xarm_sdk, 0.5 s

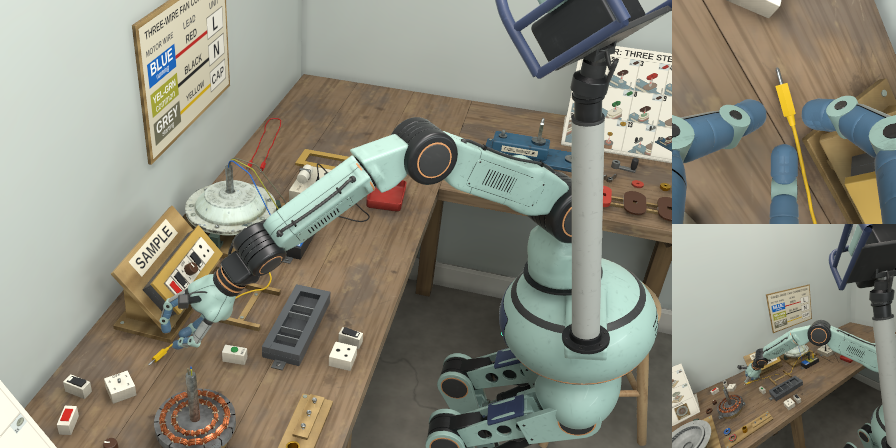R 638 438 850, 59 24 -77, 51 -85 14, 27, tips 0 -21 147, 19 11 147, -18 11 147. Base. Camera 86 1452 1894, 20 -80 -57, -96 -26 3
arm.set_servo_cartesian([638.0, 438.0, 850.4, 169.9, -38.6, 37.6])
arm.set_gripper_position(159)
arm.move_thumb(0.0, -21.3, 146.7)
arm.move_index(18.5, 10.5, 146.7)
arm.move_middle(-18.4, 10.8, 146.9)
base.move(0.0, 0.0, 0.0)

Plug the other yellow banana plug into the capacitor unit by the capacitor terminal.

arm.set_servo_cartesian([676.5, 441.2, 833.8, 173.3, -41.7, 21.8])
arm.set_gripper_position(160)
arm.move_thumb(0.0, -21.4, 147.0)
arm.move_index(18.8, 11.0, 146.6)
arm.move_middle(-19.0, 11.5, 147.0)
